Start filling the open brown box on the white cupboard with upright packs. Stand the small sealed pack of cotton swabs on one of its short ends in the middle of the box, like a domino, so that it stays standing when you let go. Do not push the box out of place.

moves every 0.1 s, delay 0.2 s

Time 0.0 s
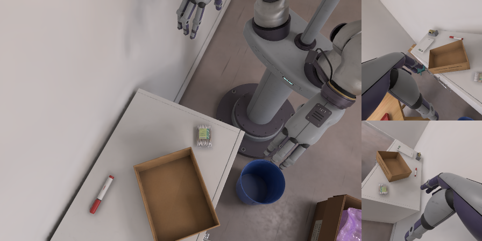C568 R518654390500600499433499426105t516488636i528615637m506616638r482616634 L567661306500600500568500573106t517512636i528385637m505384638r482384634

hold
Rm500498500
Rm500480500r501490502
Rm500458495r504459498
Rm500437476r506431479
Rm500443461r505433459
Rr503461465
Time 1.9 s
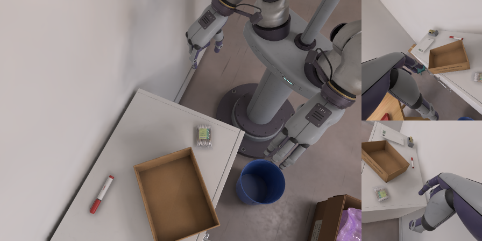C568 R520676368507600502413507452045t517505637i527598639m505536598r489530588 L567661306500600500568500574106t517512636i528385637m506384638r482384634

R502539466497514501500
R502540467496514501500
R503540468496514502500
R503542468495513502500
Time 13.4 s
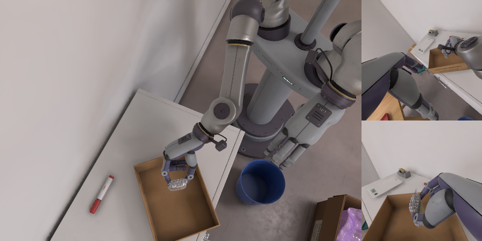C568 R499711287495574433400492498013t517526637i525575638m506535597r489530586 L567661306500600500568500574106t517512636i528385637m505384638r482384634

R496533489
R498524493
R498514496
R499511498
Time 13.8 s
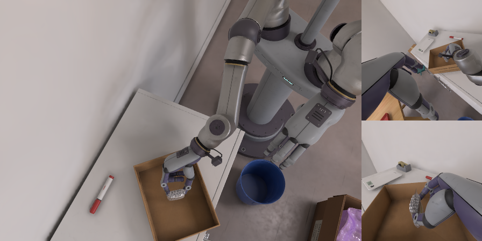C568 R498725282494575434400491498012t517526637i525575638m506535597r489530586 L567661306500600500568500574106t517512636i528385637m506384638r482384634

R500507499
R499504500
R500502500
hold
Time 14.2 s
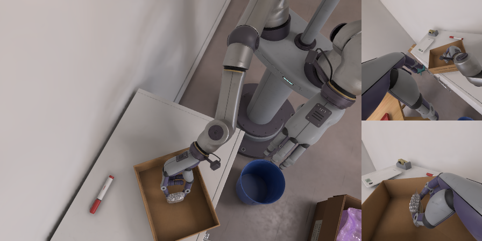C568 R497729281494575434400491498012t517526636i525575638m505535597r489530586 L567661306500600500568500574106t517512636i528385637m505384638r482384634

hold
hold
hold
Rt499495501i500505500
Rt499485501i501516501m500501501r500500501
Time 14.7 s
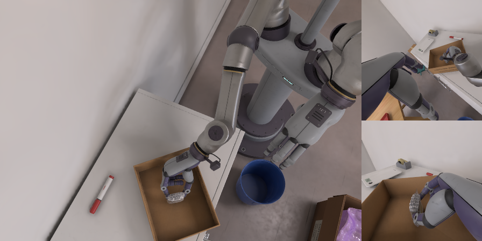C568 R497729281494575434400491498012t517526636i525575638m505535597r489530586 L567661306500600500568500574106t517512636i528385637m506384638r482384634

Rt500479500i502522500m500501502r500500502
Rt500483499i502517499
Ri501509499
Rt500496500
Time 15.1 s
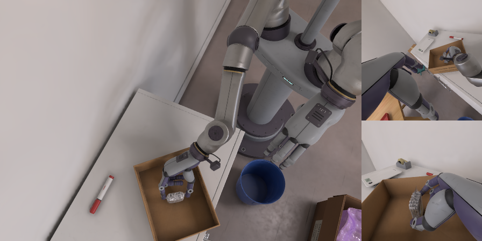C568 R497730281494575434400491498042t517507637i527596639m505536598r489530588 L567661306500600500568500574106t517512636i528385637m506384638r482384634

hold
hold
hold
hold
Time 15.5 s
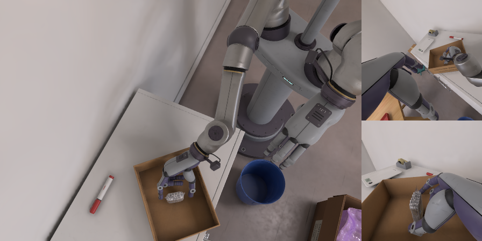C568 R497730281494575434400491498048t516503637i527599638m505536598r489530588 L567661306500600500568500574106t517512636i528385637m506384638r482384634

hold
hold
R499494503
R499486506
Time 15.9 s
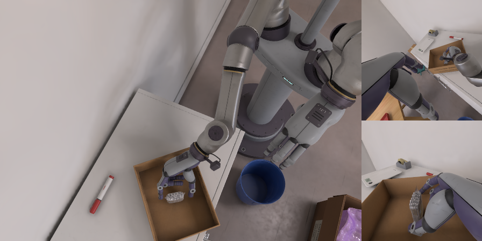C568 R497730281494575434400491498048t516503637i527599638m505536598r489530588 L567661306500600500568500574106t517512636i528385637m506384638r482384634

R499476510
R499470514
R500461520
R502457525
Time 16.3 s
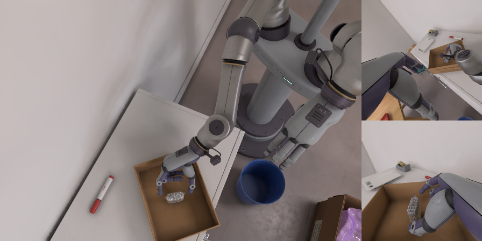C568 R497722284494575434400491498048t516503637i527599638m505536598r489530588 L567661306500600500568499574106t517512636i528385637m505384638r482384634

R505457529
R507461531
R509469528
R508479522
